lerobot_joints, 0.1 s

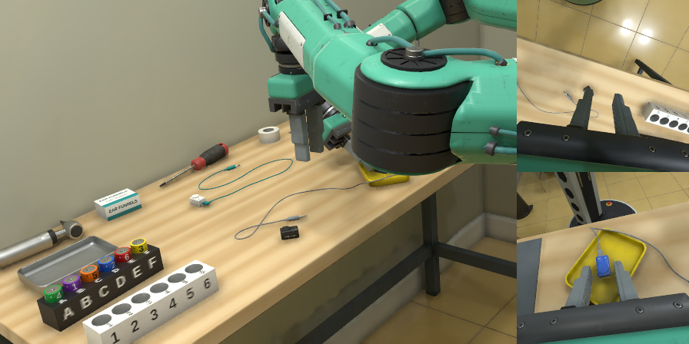R joints 98 76 -119 96 135 -94 60, 411 -424 24, -53 56 -64, 73 68 -1, 31. L joints 97 1 -83 81 95 -98 44, 551 -127 178, 1 0 -100, 60 80 1, 28. Torso joints 522. Camera 588 832 531, 4 -93 -37, -99 1 -14
{"right_j1.pos": 98.3, "right_j2.pos": 76.0, "right_j3.pos": -118.6, "right_j4.pos": 95.8, "right_j5.pos": 134.8, "right_j6.pos": -93.8, "right_j7.pos": 59.5, "right_grip.pos": 28, "left_j1.pos": 97.2, "left_j2.pos": 0.7, "left_j3.pos": -83.1, "left_j4.pos": 80.8, "left_j5.pos": 95.1, "left_j6.pos": -97.7, "left_j7.pos": 43.8, "left_grip.pos": 25, "t1.pos": 522.4}

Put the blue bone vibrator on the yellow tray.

{"right_j1.pos": 99.6, "right_j2.pos": 76.2, "right_j3.pos": -117.3, "right_j4.pos": 95.1, "right_j5.pos": 135.3, "right_j6.pos": -96.2, "right_j7.pos": 60.5, "right_grip.pos": 28, "left_j1.pos": 97.2, "left_j2.pos": 0.7, "left_j3.pos": -83.1, "left_j4.pos": 80.9, "left_j5.pos": 95.1, "left_j6.pos": -97.7, "left_j7.pos": 43.8, "left_grip.pos": 25, "t1.pos": 522.4}
